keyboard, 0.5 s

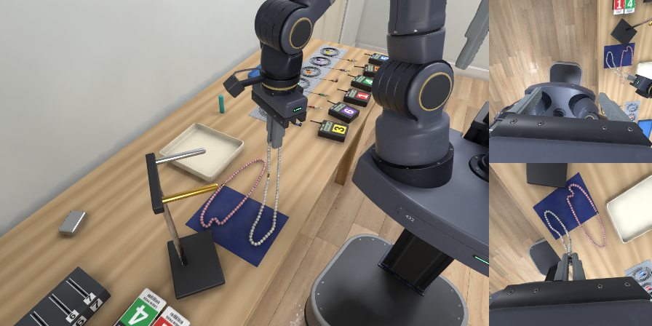R 53 389 460, -1 100 -1, -50 0 87, 6. L 260 131 238, 0 100 0, -72 0 70, 110. Camera 592, -1 70 71, 100 2 0

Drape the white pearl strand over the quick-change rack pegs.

R> a19 r98 s17 e15 x6
